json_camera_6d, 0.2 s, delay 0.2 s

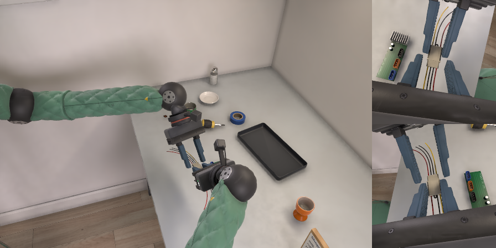R 43 134 888, -37 -2 93, 88 -31 35, 22. L 27 113 908, 33 94 5, -88 33 -35, 40. Camera 804, 1 -74 -68
{"right": {"position": [0.043, 0.134, 0.888], "rotation": [-0.281, -0.950, -0.137, 0.885, -0.312, 0.346], "gripper": 0.022}, "left": {"position": [0.027, 0.113, 0.908], "rotation": [0.348, -0.071, -0.935, -0.877, 0.328, -0.351], "gripper": 0.040}}

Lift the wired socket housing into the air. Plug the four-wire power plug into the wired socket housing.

{"right": {"position": [0.048, 0.131, 0.890], "rotation": [-0.283, -0.949, -0.139, 0.883, -0.314, 0.349], "gripper": 0.000}, "left": {"position": [0.016, 0.081, 0.903], "rotation": [0.347, -0.071, -0.935, -0.877, 0.328, -0.351], "gripper": 0.040}}
